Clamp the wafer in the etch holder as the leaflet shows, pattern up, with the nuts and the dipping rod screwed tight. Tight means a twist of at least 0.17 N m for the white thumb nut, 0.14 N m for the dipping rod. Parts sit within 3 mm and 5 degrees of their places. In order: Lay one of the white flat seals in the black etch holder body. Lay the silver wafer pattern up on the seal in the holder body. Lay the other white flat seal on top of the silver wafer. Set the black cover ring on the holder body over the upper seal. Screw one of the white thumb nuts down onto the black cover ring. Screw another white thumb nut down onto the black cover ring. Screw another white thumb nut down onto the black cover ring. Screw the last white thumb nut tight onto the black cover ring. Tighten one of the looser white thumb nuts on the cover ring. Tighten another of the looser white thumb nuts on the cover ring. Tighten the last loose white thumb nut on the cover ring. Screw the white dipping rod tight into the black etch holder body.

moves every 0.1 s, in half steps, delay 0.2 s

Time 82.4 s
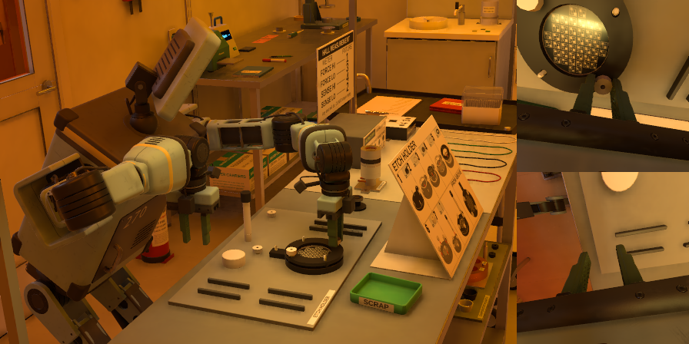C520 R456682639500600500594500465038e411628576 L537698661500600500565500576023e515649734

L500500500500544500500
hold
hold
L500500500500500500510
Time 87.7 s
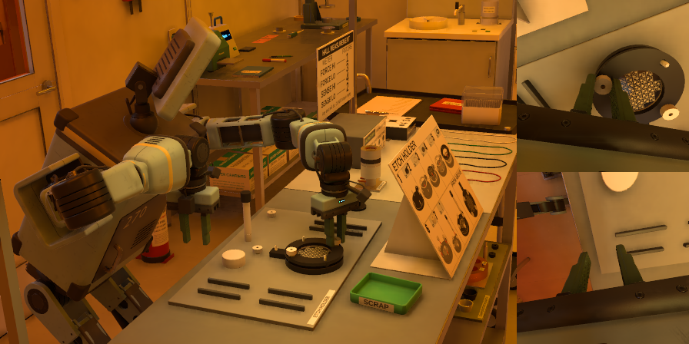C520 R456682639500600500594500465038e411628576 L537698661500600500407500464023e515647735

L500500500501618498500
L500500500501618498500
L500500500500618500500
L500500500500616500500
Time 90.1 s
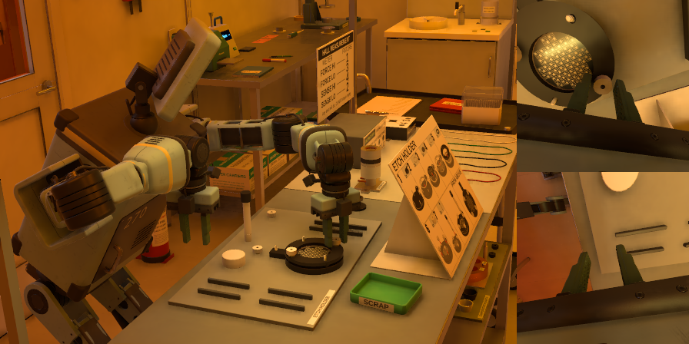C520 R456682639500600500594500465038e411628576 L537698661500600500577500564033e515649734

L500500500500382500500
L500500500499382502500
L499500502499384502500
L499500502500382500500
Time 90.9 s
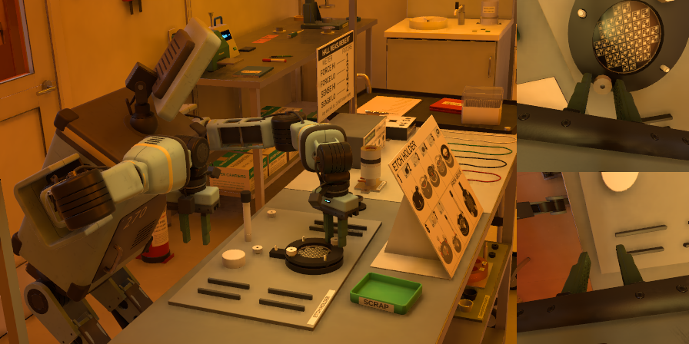C520 R456682639500600500594500465038e411628576 L537698661500600500430500571033e515648734

L500502500500382500500
L500500500500382500500
L498500499499384502500
L500500500499384502500
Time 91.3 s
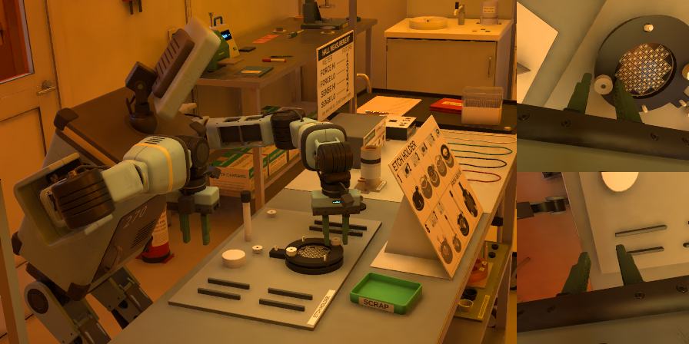C520 R456682639500600500594500465038e411628576 L537698661500600500400500490033e515646735

L500500500500384500500
L500500500500382500500
L500500500500382500500
L500498500502384501500e497488497
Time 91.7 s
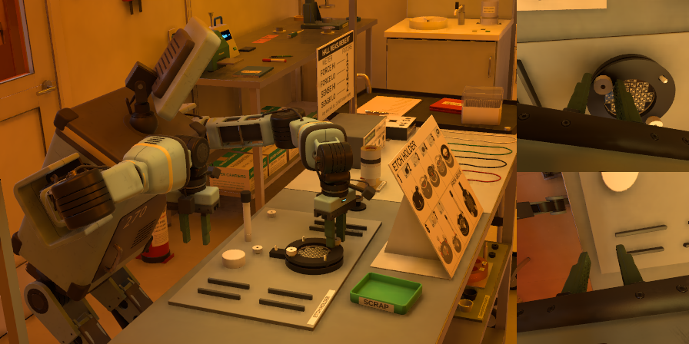C520 R456682639500600500594500465038e411628576 L537698661500600500444500417033e515645735

L501498498501384503500
L501500498499382502500
L500502500500382500500
L499500502500384500500
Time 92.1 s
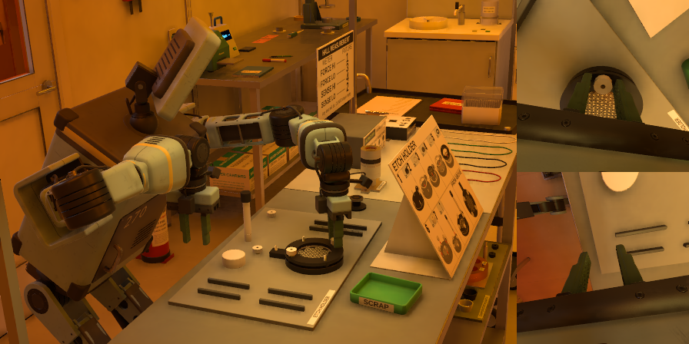C520 R456682639500600500594500465038e411628576 L537698660500600500539500408033e515644734

L500500500500384500500
Re500500500 L500500500499392502487e496486498
L500500500499432502500
L500498500500474500500
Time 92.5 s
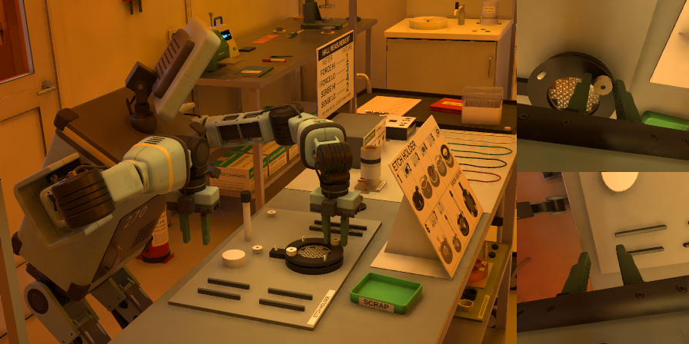C520 R456682639500600500594500465038e411628576 L537698661500600500592500462033e514643734

hold
L500498500500508500495
L500498500500550500500
L500500500500594500500
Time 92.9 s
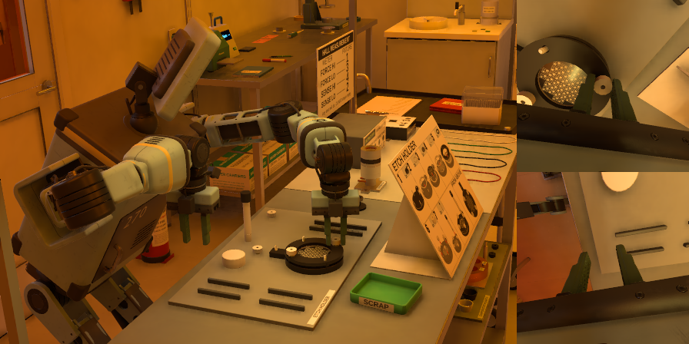C520 R456682639500600500594500465038e411628576 L537698661500600500600500491023e514641734

L500498500500614500500
L500498500501616498500
L500500500501616498500
L500500500498618499500
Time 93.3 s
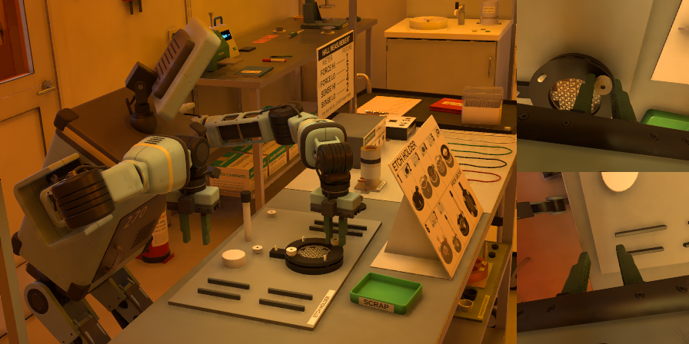C520 R456682639500600500594500465038e411628576 L537698661500600500578500438023e514642734

L500500500498618499500
L500500500500616500500
L500500500501616498500
L500500500501618498500
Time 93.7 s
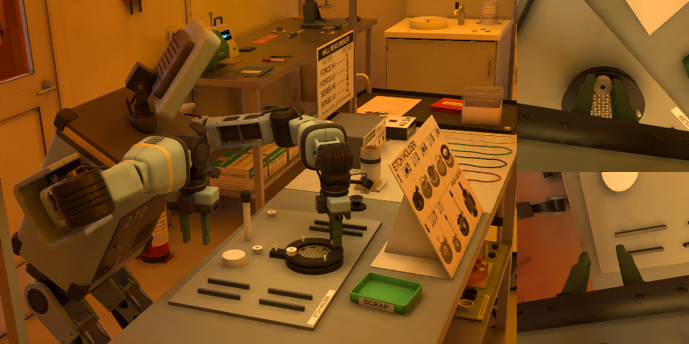C520 R456682639500600500594500465038e411628576 L537698661500600500491500400023e515645734

L500500500500618500500
L500500500500616500500
L500500500498616499500
L500500500499618497500
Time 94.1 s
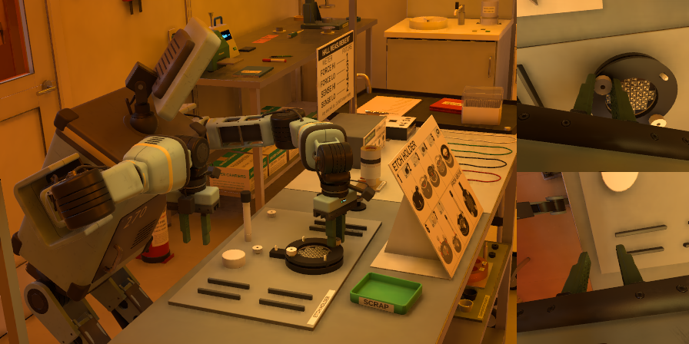C520 R456682639500600500594500465038e411628576 L537698661500600500417500444023e515646734

L500500500501618498500
L500500500500616500500
L500500500500616500500e499498502
L500500500500618500500
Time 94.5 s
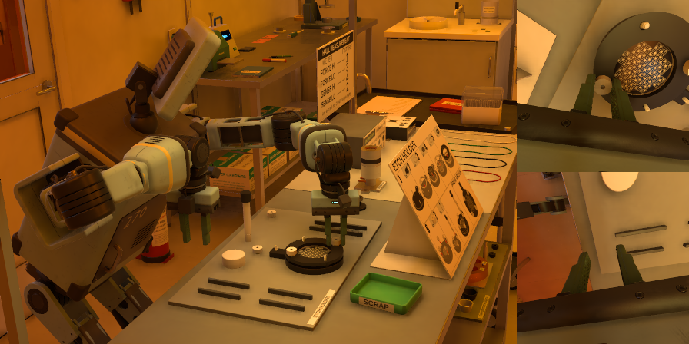C520 R456682639500600500594500465038e411628576 L537698661500600500404500529023e515648734

L500500500501618498500
L500500500499618497500
L500500500498618499500
L500500500500616500500
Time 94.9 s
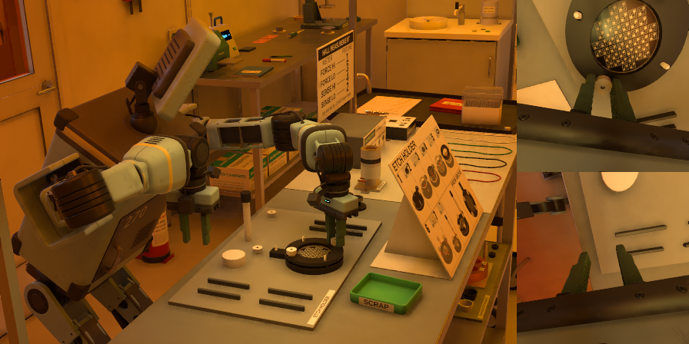C520 R456682639500600500594500465038e411628576 L537698661500600500462500592023e515648734

L500500500500616500500
L500500500500616500500
L500500500501616498500
L500500500499610497500
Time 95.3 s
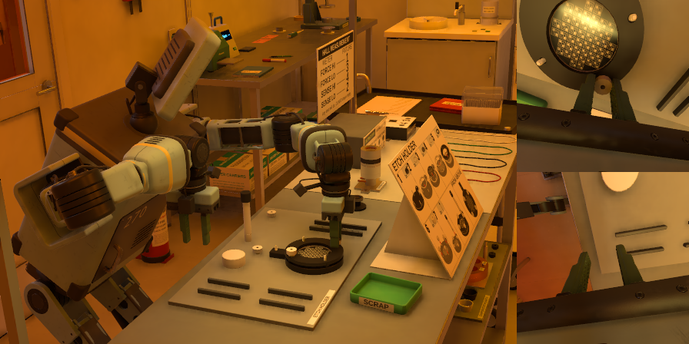C520 R456682639500600500594500465038e411628576 L537698661500600500547500588023e515649734

L500500500500568500500
L500500500500524500500
hold
hold
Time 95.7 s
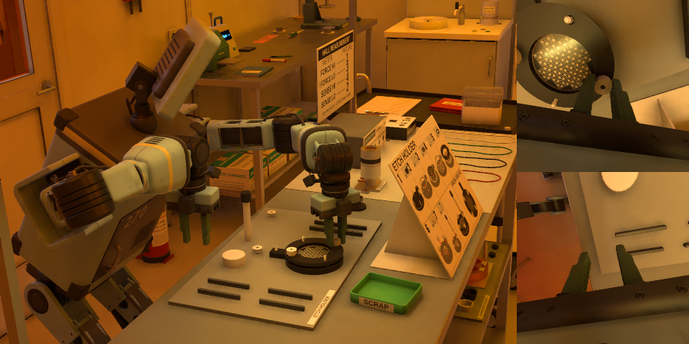C520 R456682639500600500594500465038e411628576 L537698661500600500590500543023e515650734

L500500500500500500510
hold
hold
hold
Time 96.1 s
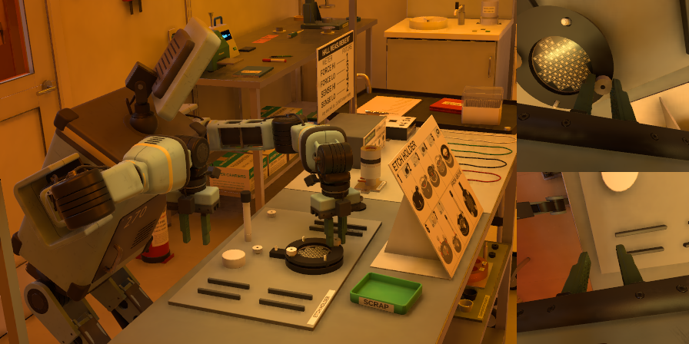C520 R456682639500600500594500465038e411628576 L537698661500600500590500543027e515650734

L500496500
L498478506500496500500
L492464514500486500500
L480474539500456500500
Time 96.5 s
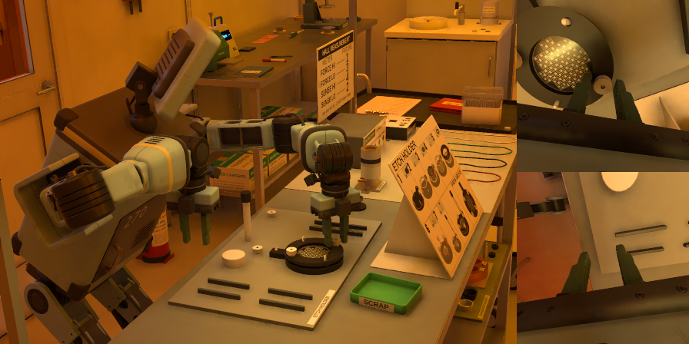C520 R456682639500600500594500465038e411628576 L537696661500600500590500544033e515649735

L466494566500428500505e521486576
L460504581500416500500
L457506584499412502500
L455508583499408502500
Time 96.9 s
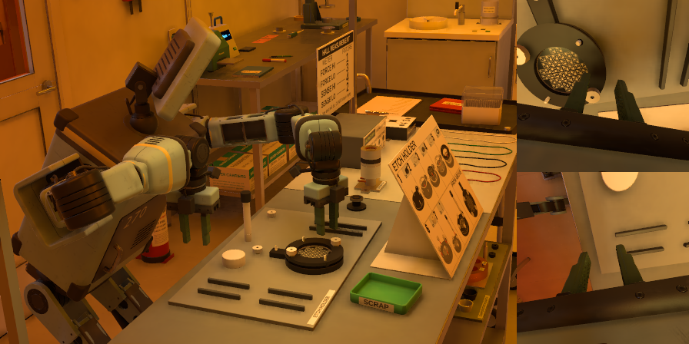C520 R456682639500600500594500465038e411628576 L531693673501600500561500579038e519646749

L453508587501404503500
L454508591501402503500
L453508593499402502500e492494592
Re499496502 L450508594499402502500e485492593
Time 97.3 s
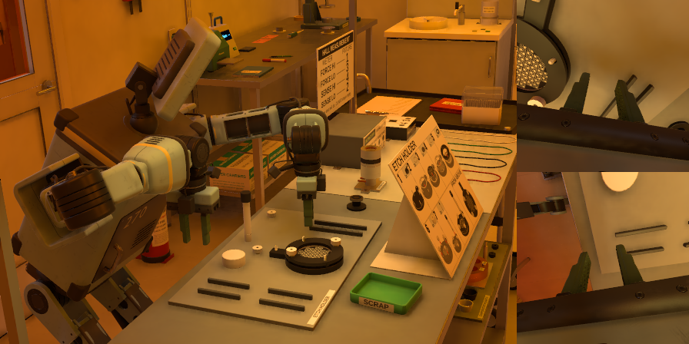C520 R456682639500600500594500465038e411628576 L521695692501600500495500600038e520646769

L450506594501398503500e481496589
L450508596501398503500e475500593
L450506594499398502500
L453508589499406502500
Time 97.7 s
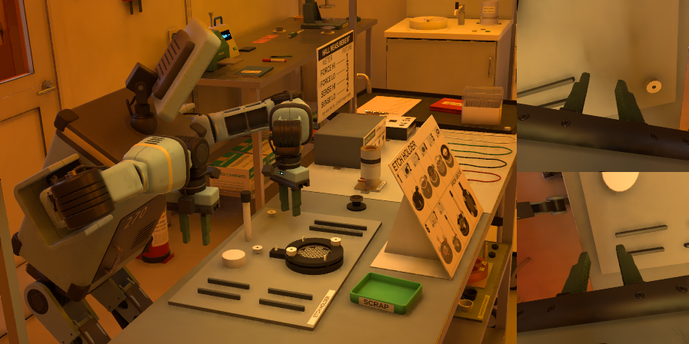C520 R456682639500600500594500465038e411628576 L510696712501600500428501569038e515645789

L463508569501426503500
L476504547501448503500
L488502523502474501500
hold
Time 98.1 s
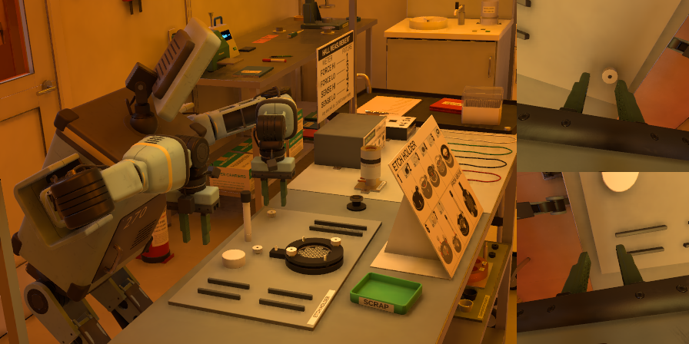C520 R456682639500600500594500465038e411628576 L502698727500600499402500519038e508647804

hold
L496508490
L490518483
L493528486e509502484
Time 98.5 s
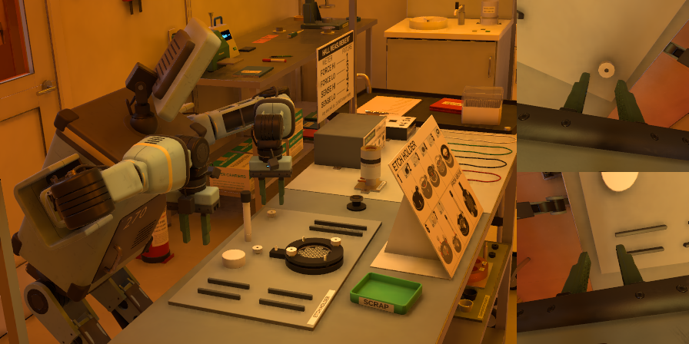C520 R456682639500600500594500465038e411627576 L501698727500600500401500516038e509647804

L498530495
L500524500
L500516500
hold
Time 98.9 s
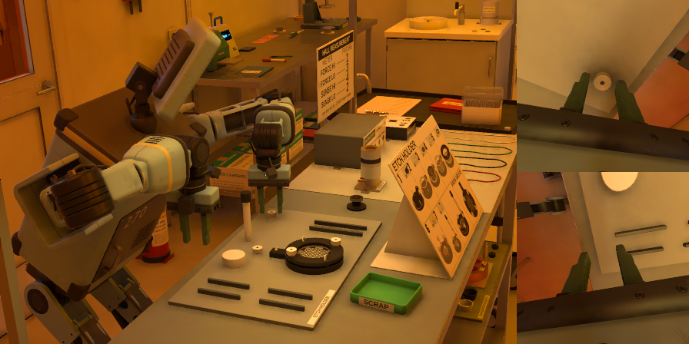C520 R456682639500600500594500465038e411627576 L500704726500600500401500516038e510648802

L500502500
hold
hold
L500500500500500500482
hold
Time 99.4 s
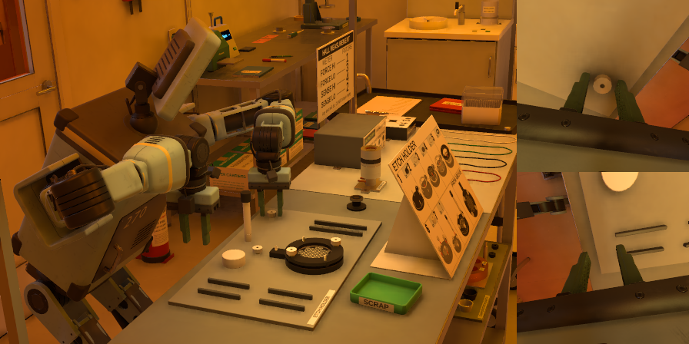C520 R456682639500600500594500465038e411627576 L500705726500600500401500516038e510649802

hold
hold
L500496500
L502476496500498500495
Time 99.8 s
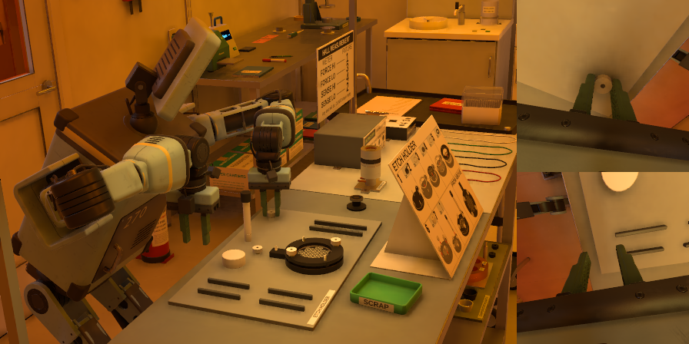C520 R456682639500600500594500465038e411627576 L500705726500600500401500516023e510649802

L502458490500488500500
L509456467499454502500
L517464444499420502500e520468446
L520472430499402502500e522466431
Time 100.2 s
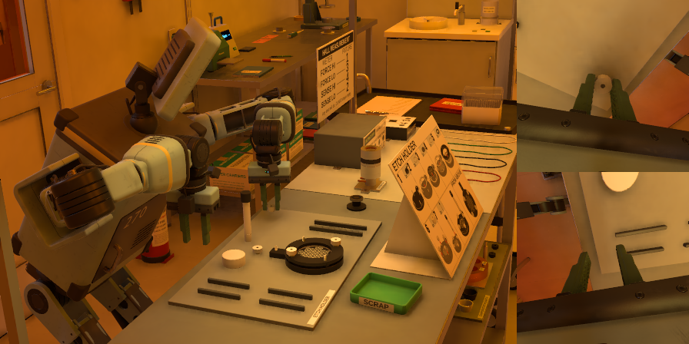C520 R456682639500600500594500465038e411627576 L500699724500600500400500507023e510647801

L520476426500398500500e520470424
L520482426500396500500e517474427
L519486428500396500500e513478427
L519488428500396500500e508478428
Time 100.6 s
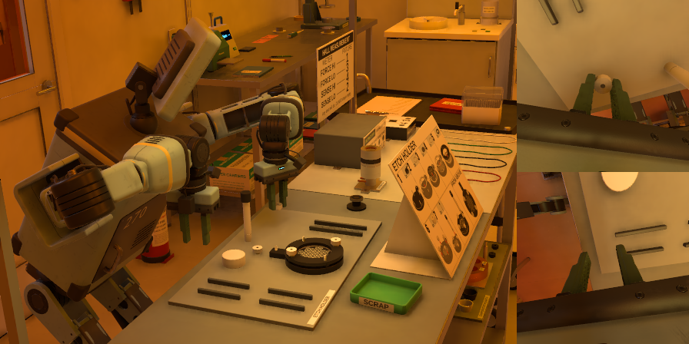C520 R456682639500600500594500465038e411627576 L505693707500600500428500431023e516639783

L520490426498396499500e504476432
L520492426498396499500e501480429
L522494427500396500500e498482430
L522498427500396500500e495482429
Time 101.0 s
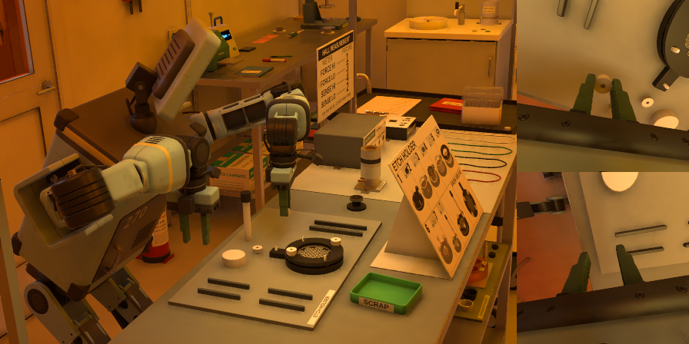C520 R456682639500600500594500465038e411627576 L510690691500600500498500400023e517634768

L520502426498396499500e492486430
L519506428498396499500e490490431
L518508430500400500500
L515510441500418500500
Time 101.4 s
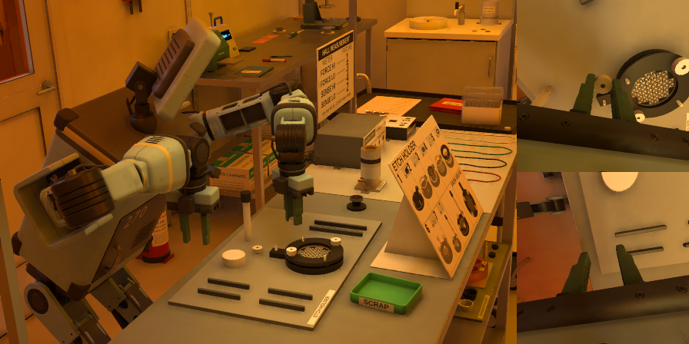C520 R456682639500600500594500465038e411627576 L514691677500600500562500422023e516631755

L511508457498440499500
L507504479498468499500
hold
hold
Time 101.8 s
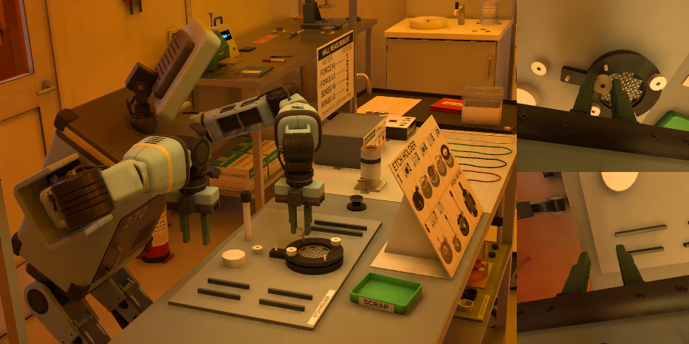C520 R456682639500600500594500465038e411627576 L517692665500600500594500466023e514631743

hold
L507506516
L511510526
L509510521
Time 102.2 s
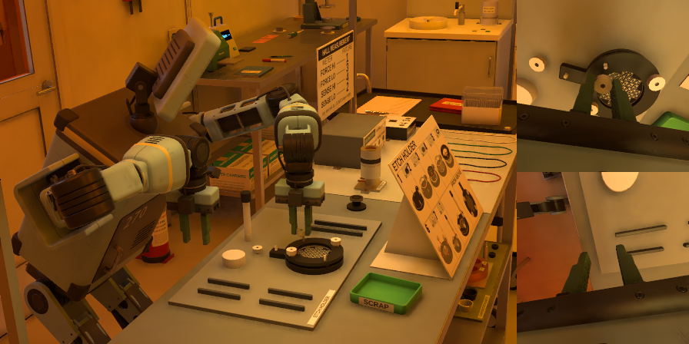C520 R456682639500600500594500465038e411627576 L517692665500600500594500467023e514631742

L503508508
L498508499
L498510499
L500514500
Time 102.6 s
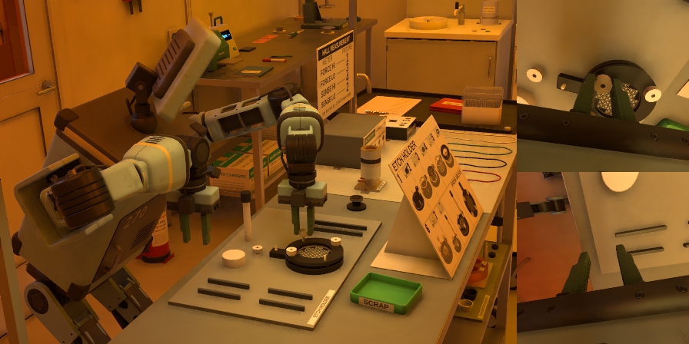C520 R456682639500600500594500465038e411627576 L518695669500600500594500467023e515632746

L500514500
L500508500
hold
hold
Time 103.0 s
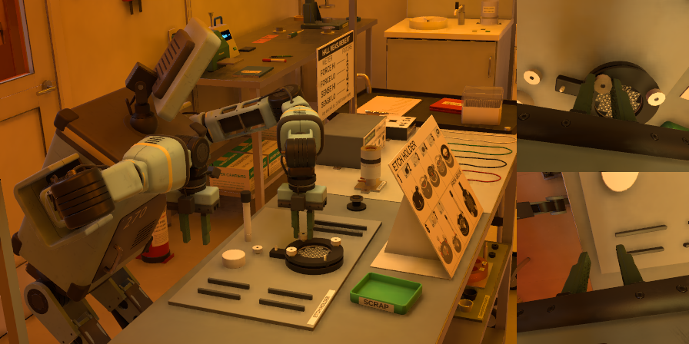C520 R456682639500600500594500465038e411627576 L518697669500600500594500467023e515633746

L500506500500548500500
L500506500500598500500
L500506500500616500500
L500504500500618500500e504512502
L500504500500618500500
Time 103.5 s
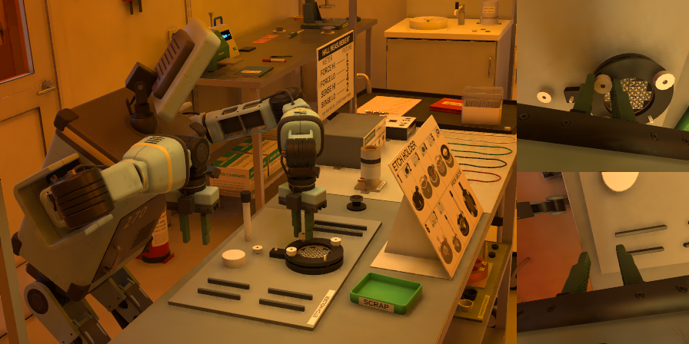C520 R456682639500600500594500465038e411627576 L518697669500600500570500428023e516635746

L500504500501618498500
L500504500499618497500
L500504500500618500500
L499504502500618500500
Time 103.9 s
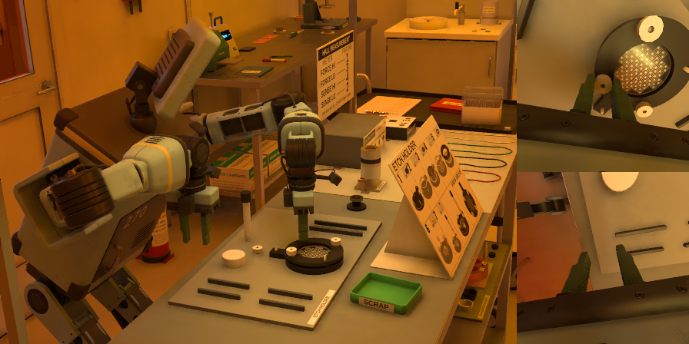C520 R456682639500600500594500465038e411627576 L518697669501600500478500402023e517639746

L499504502500618500500e503512503
L502504501500620500500
L502504501500620500500
L502504501501618498500
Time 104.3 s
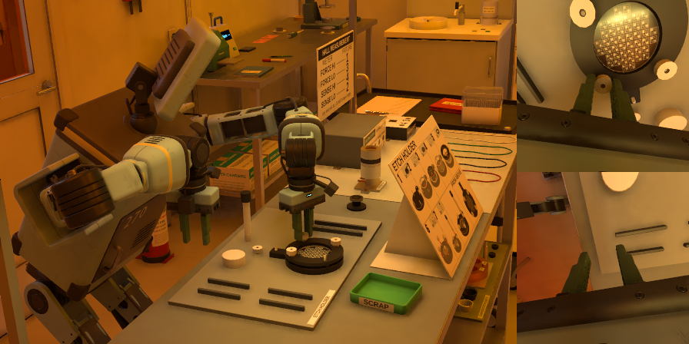C520 R456682639500600500594500465038e411627576 L518697669500600500416500446023e517641746

L502504501501618498500e501506498
L502504501501618498500
L502504501500618500500
L502504501500618500500
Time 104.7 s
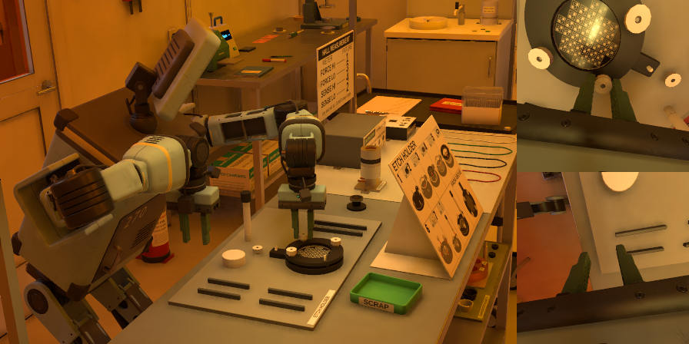C520 R456682639500600500594500465038e411627576 L518697669500600500409500541023e518643746

L502504501500618500500
L502502501501618498500
L502502501501618498500e500502500
L502502501500618500500
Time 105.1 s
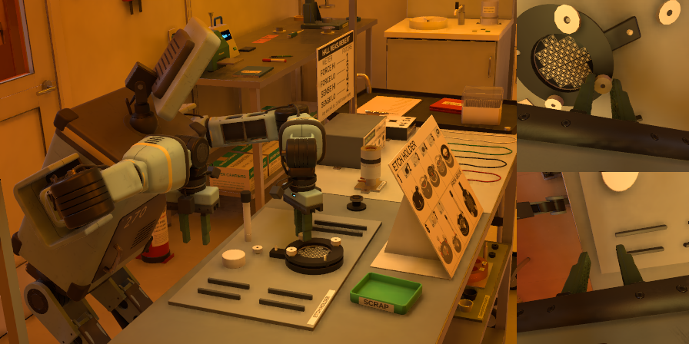C520 R456682639500600500594500465038e411627576 L518697669500600500464500593023e518646746

L502502501500618500500
L502502501501616498500
L502502501501616498500
L502502501500618500500
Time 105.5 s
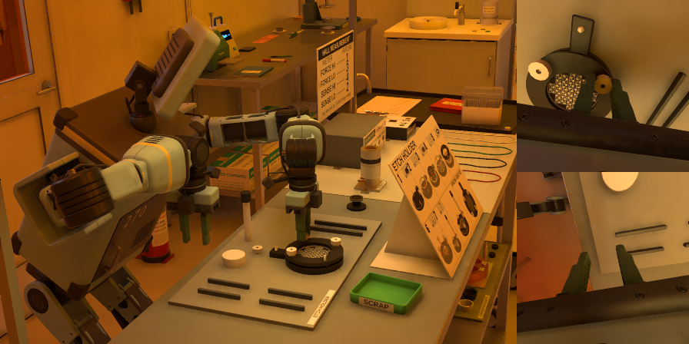C520 R456682639500600500594500465038e411627576 L518697669500600500559500581023e518647746

L502502501500610500500
L502502501501568498500
L502502501501524498500
hold
